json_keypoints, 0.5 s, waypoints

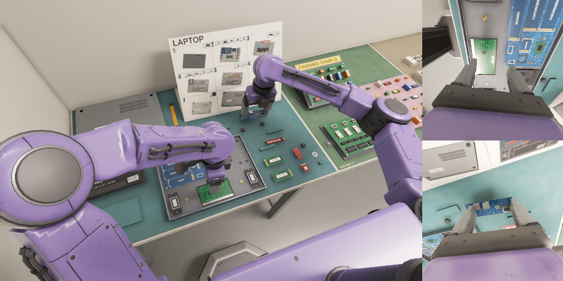R 584 -176 57, 1 0 -100, -12 -99 0, 77. L 377 68 73, 0 0 -100, 99 -16 0, 67. Base. Camera 123 174 712, 50 -19 -84, -33 -95 2
{"right": {"points": [583.5, -176.3, 176.7, 590.2, -128.1, 56.8, 578.6, -224.1, 56.5]}, "left": {"points": [376.9, 68.2, 192.8, 419.6, 60.9, 72.8, 334.1, 74.5, 72.8]}, "base": [0.0, 0.0, 0.000]}

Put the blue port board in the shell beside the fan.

{"right": {"points": [512.2, -108.9, 176.7, 549.9, -82.7, 56.7, 474.8, -135.2, 56.7]}, "left": {"points": [481.3, 95.5, 192.8, 504.4, 58.4, 73.0, 458.5, 131.8, 72.7]}}
